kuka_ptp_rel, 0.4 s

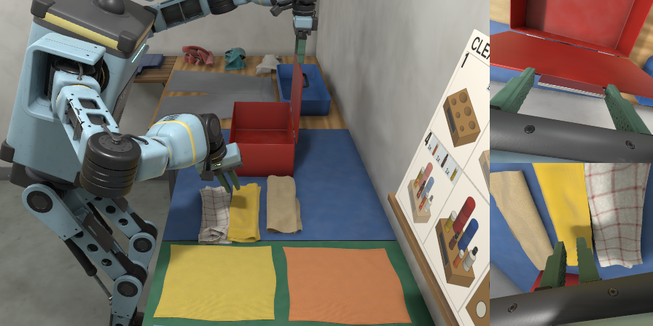R joints 97 66 -92 133 -121 62 -21, 417 -224 96, 32 24 -91, -94 -1 -34, 15. L joints 130 16 -92 55 -77 103 -142, 614 150 339, -3 0 -100, 2 100 0, 90. Torso joints 433. Base. Camera 461 -1312 769, -1 87 -48, 100 1 0

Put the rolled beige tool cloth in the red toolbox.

L: PTP_REL {A1 0.25, A2 -0.46, A3 0.12, A4 -0.96, A5 0.14, A6 0.51, A7 -0.38}
L: GRIP(97.9)
